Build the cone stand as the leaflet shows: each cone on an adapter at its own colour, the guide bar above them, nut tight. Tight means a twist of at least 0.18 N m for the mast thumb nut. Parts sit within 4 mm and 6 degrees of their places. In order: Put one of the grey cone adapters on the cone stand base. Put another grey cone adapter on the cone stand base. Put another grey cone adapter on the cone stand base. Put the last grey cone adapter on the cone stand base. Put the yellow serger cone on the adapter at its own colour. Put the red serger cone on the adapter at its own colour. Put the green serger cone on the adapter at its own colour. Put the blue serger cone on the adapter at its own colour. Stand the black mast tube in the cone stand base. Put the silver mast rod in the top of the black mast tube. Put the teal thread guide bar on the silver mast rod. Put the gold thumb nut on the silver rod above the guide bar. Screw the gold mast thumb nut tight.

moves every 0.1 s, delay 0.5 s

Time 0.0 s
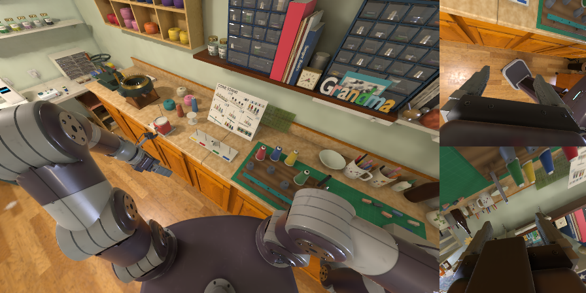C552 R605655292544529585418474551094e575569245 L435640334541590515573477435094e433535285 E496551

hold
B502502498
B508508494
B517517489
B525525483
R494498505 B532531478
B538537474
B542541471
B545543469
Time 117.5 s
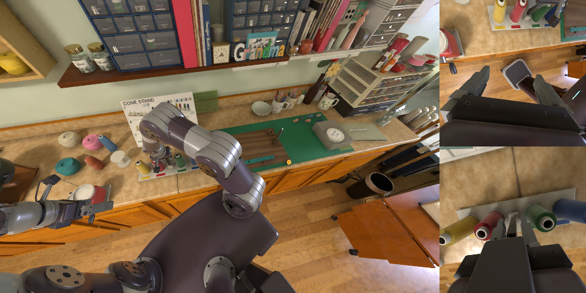C557 R422680355493596528598500521035e462569318 L389638283526590535597477488094e417534241 E462556

R503472500
R510463502500502500500
R521461504500504500503
R535473508500508500500
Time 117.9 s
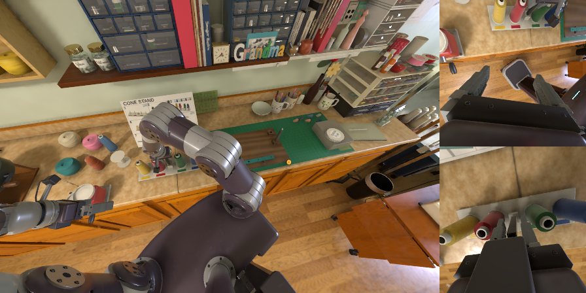C556 R421680355493596528598500522035e462569318 L389638283526590535597477488094e417534241 E462556

R548488512500511499500
R553495514500512499500
R554497513500513499504
R553498512500514499500e523491507
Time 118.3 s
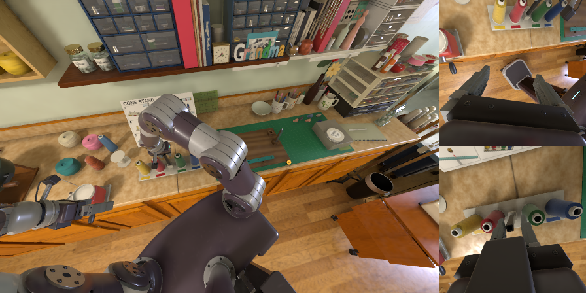C556 R424668356494596528598501520035e466562316 L389638283526590535597477488094e417534241 E462556

R553497512500515499500e522492506
R553497512500515499500e523494506
R553497512501516499505e523495505
R553497513501517499500e523495506
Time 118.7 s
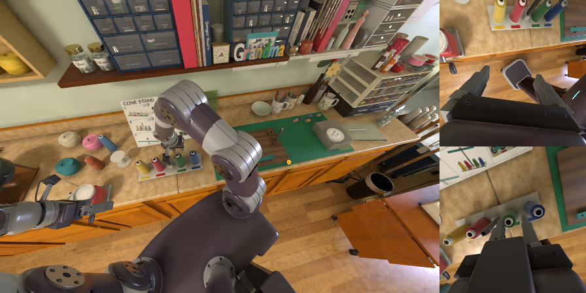C557 R447663361499596529600501501042e480552317 L389638283526590535597477488094e416534241 E462556

R554497513500517499500
R553497512500518499500
R553497511500518499504
R553497511501518499500
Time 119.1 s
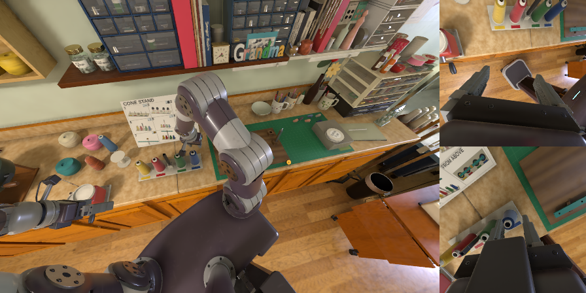C556 R467662366504596528598501482047e488550319 L389639283526590535597477488094e416534241 E462556

R553497512501518499500
R553496512500518499500
R553496512500517499500
R553497512501517499500
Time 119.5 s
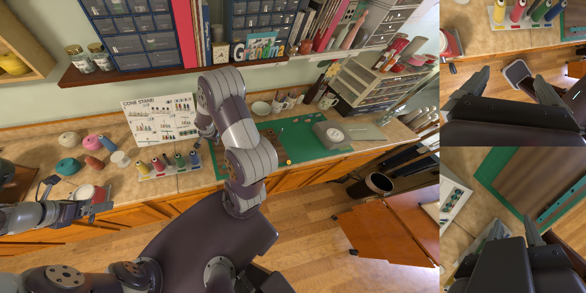C557 R492661373512596525589501454051e500548323 L389639283526590535597477488094e416534241 E462556

R552497512501516499500
R552496512500515499500
R553496512500515498500
R552497512501514498500
